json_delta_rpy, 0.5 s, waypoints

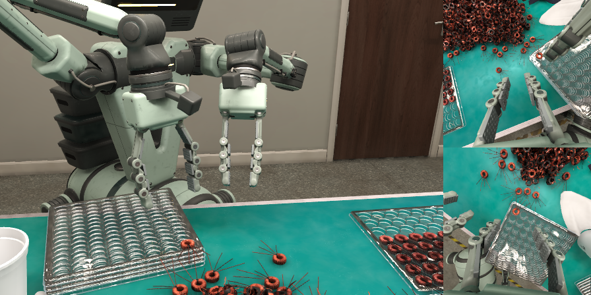R 529 -352 125, 14 3 -99, -28 -96 -6, 72. L 580 -234 123, 29 -44 -85, -84 -55 0, 34. Camera 954 -748 408, -59 73 -35, 78 63 0

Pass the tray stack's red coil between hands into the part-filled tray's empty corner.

{"right": {"position": {"x": 43.7, "y": -3.4, "z": -26.0}, "rotation": {"roll": -1.6, "pitch": 7.9, "yaw": -13.3}}, "left": {"position": {"x": 0.9, "y": -4.4, "z": -2.0}, "rotation": {"roll": -0.3, "pitch": -0.2, "yaw": 0.1}}}
